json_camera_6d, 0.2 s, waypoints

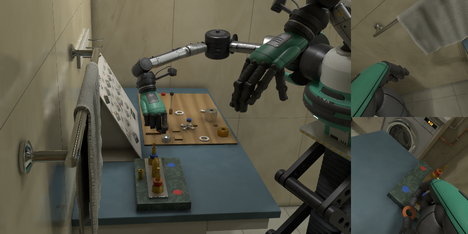R -51 49 1319, 5 90 44, 35 39 -85, 11, tips 18 28 107, 18 64 109, 6 45 63, -10 43 56, -22 42 51. L 168 -36 783, -5 92 39, 89 -14 43, 96, tips 15 12 123, 21 -106 124, 4 -106 125, -13 -107 122, -28 -104 102. Base. Camera 669, 5 -92 -39
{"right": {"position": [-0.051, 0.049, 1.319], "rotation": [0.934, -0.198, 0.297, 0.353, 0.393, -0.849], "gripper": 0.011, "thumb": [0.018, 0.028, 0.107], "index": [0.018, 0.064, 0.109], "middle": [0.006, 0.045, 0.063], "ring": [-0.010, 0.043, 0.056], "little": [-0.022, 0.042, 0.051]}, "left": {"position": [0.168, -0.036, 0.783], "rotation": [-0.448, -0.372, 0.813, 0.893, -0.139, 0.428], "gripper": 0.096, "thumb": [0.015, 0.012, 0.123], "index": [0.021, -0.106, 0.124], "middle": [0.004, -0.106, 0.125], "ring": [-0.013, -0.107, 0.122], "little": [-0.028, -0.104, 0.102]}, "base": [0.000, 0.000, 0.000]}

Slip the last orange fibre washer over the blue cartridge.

{"right": {"position": [-0.058, 0.059, 1.268], "rotation": [0.961, -0.161, 0.224, 0.271, 0.394, -0.878], "gripper": 0.000, "thumb": [0.017, 0.030, 0.105], "index": [0.019, 0.058, 0.106], "middle": [0.006, 0.045, 0.063], "ring": [-0.010, 0.042, 0.056], "little": [-0.021, 0.041, 0.051]}, "left": {"position": [0.168, -0.036, 0.783], "rotation": [-0.448, -0.373, 0.813, 0.893, -0.139, 0.428], "gripper": 0.096, "thumb": [0.015, 0.012, 0.123], "index": [0.021, -0.106, 0.124], "middle": [0.004, -0.106, 0.125], "ring": [-0.013, -0.107, 0.122], "little": [-0.028, -0.104, 0.102]}, "base": [0.000, 0.000, 0.000]}
